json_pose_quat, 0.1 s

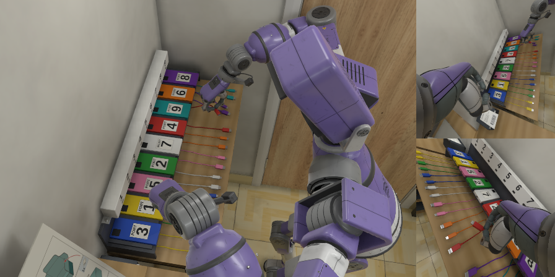R 393 -307 974, -5 -3 -100, 83 55 -6, 0, tips 18 38 106, 20 53 108, 6 45 63, -10 43 56. L 393 234 1260, 0 0 -100, -71 70 0, 4, tips 18 -33 107, 18 -61 108, 6 -43 74, -10 -40 66. Base. Camera 256 595 2078, 10 -57 -82, -98 -17 0
{"right": {"position": [0.393, -0.307, 0.974], "rotation": [0.014, -0.472, -0.881, 0.025], "gripper": 0.000, "thumb": [0.018, 0.038, 0.106], "index": [0.020, 0.053, 0.108], "middle": [0.006, 0.045, 0.063], "ring": [-0.010, 0.043, 0.056]}, "left": {"position": [0.393, 0.234, 1.260], "rotation": [0.000, 0.385, -0.923, 0.000], "gripper": 0.004, "thumb": [0.018, -0.033, 0.107], "index": [0.018, -0.061, 0.108], "middle": [0.006, -0.043, 0.074], "ring": [-0.010, -0.040, 0.066]}, "base": [0.000, 0.000, 0.000]}

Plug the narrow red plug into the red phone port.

{"right": {"position": [0.406, -0.298, 0.975], "rotation": [0.011, -0.590, -0.807, 0.024], "thumb": [0.019, 0.046, 0.102], "index": [0.021, 0.046, 0.104], "ring": [-0.010, 0.043, 0.057]}}
